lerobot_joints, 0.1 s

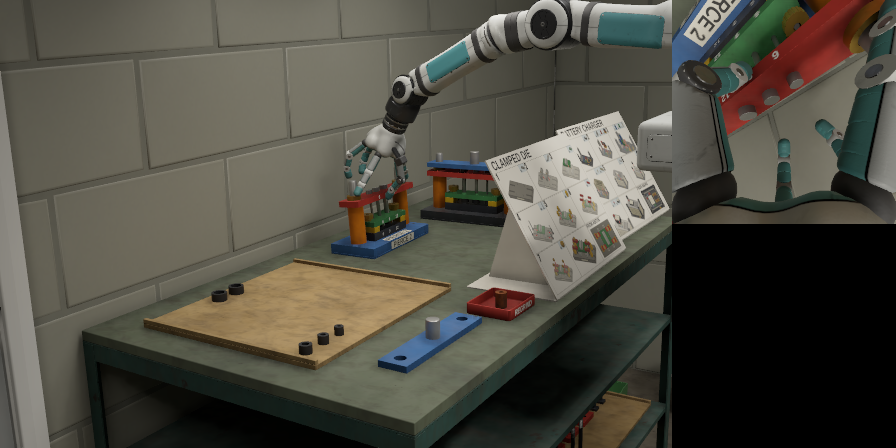R joints 9 76 40 9 36 -17, 900 -116 156, 49 1 -87, 87 2 49, 93, tips 0 -64 146, 111 -37 130, 29 40 147, -29 41 147, -111 -36 131. Torso joints 863. Base. Camera -247 1588 544, 58 -78 -23, -81 -58 -4
{"j1.pos": 9.4, "j2.pos": 76.1, "j3.pos": 40.0, "j4.pos": 8.9, "j5.pos": 35.8, "j6.pos": -16.7, "grip.pos": 59, "thumb_x.pos": 0.0, "thumb_y.pos": -63.9, "thumb_z.pos": 145.9, "index_x.pos": 111.3, "index_y.pos": -36.7, "index_z.pos": 130.5, "middle_x.pos": 29.4, "middle_y.pos": 40.5, "middle_z.pos": 146.6, "ring_x.pos": -29.4, "ring_y.pos": 40.7, "ring_z.pos": 146.8, "little_x.pos": -111.2, "little_y.pos": -35.8, "little_z.pos": 130.5, "t1.pos": 863.1, "forward.pos": 0.0, "left.pos": 0.0, "turn_left.pos": 0.0}

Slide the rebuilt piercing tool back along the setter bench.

{"j1.pos": 9.3, "j2.pos": 80.3, "j3.pos": 33.0, "j4.pos": 11.5, "j5.pos": 33.4, "j6.pos": -18.8, "grip.pos": 50, "thumb_x.pos": 0.0, "thumb_y.pos": -19.2, "thumb_z.pos": 135.8, "index_x.pos": 109.8, "index_y.pos": -36.5, "index_z.pos": 131.7, "middle_x.pos": 29.3, "middle_y.pos": 40.2, "middle_z.pos": 146.5, "ring_x.pos": -29.3, "ring_y.pos": 40.4, "ring_z.pos": 146.8, "little_x.pos": -107.8, "little_y.pos": -35.6, "little_z.pos": 133.1, "t1.pos": 863.0, "forward.pos": 0.0, "left.pos": 0.0, "turn_left.pos": 0.0}
